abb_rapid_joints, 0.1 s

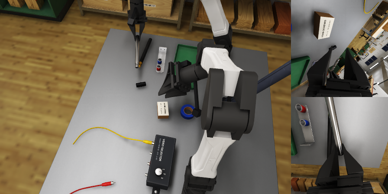R joints 1 31 80 73 76 72, 432 -211 72, -8 23 -97, 95 31 0, 15. L joints 78 11 110 54 138 10, 239 46 92, 74 10 -66, 59 38 71, 36. Camera 163 489 787, 17 -50 -85, -95 -31 0
T_ROB_R: MoveAbsJ [1.3,30.7,80.4,73.4,76.4,72.4], vmax, fine, tool0;
T_ROB_R: g_MoveTo 15.1;
T_ROB_L: MoveAbsJ [77.9,11.1,110.0,53.8,138.2,10.5], vmax, fine, tool0;
T_ROB_L: g_MoveTo 36.2;

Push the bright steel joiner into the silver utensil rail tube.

T_ROB_R: MoveAbsJ [-2.0,35.4,78.9,70.4,76.1,72.7], vmax, fine, tool0;
T_ROB_R: g_MoveTo 5.1;
